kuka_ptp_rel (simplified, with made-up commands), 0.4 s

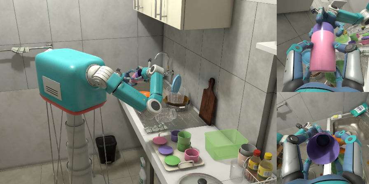R joints 30 43 -13 112 92 -63 123, 469 -145 287, 27 88 -39, 30 -46 -83, 83, tips 0 -48 123, 48 0 123, 0 48 124, -48 0 123. L joints 26 -7 -11 83 -89 58 -151, 480 -82 242, 17 -97 18, -96 -13 25, 65, tips 0 41 123, 40 0 122, 0 -38 123, -37 0 123. Torso joints 497. Base. Camera -841 -1371 921, 66 64 -39, 69 -72 0

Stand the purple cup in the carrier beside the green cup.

R: PTP_REL {A1 0.10, A2 -0.07, A3 -0.08, A4 -0.15, A5 -0.04, A6 0.01, A7 -0.04}
R: GRIP(61.1)
R: SET_thumb({thumb_x 0.0, thumb_y 10.1, thumb_z -0.7})
R: SET_index({index_x -6.8, index_y 0.0, index_z 0.1})
R: SET_middle({middle_x 0.0, middle_y -5.7, middle_z 0.1})
R: SET_ring({ring_x 6.3, ring_y 0.0, ring_z 0.1})
L: PTP_REL {A1 0.02, A2 0.01, A3 0.03, A4 -0.05, A5 0.04, A6 0.02, A7 -0.03}
L: GRIP(50.0)
